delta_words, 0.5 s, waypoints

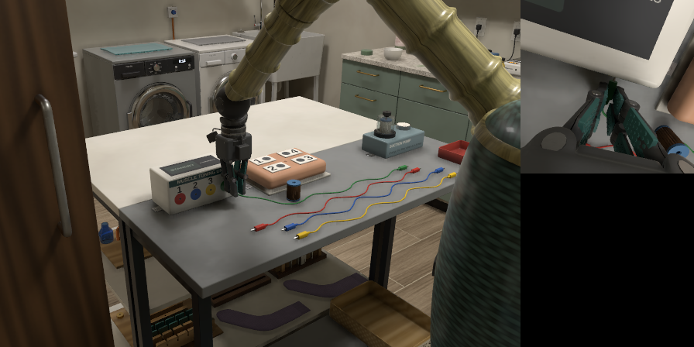R -65 562 1204, 0 100 1, 80 -1 60, 11. Base. Camera 1478, 0 40 92, 100 0 0

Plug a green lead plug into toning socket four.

R left 2 away 4 tipaway 0 close 11 B500500500
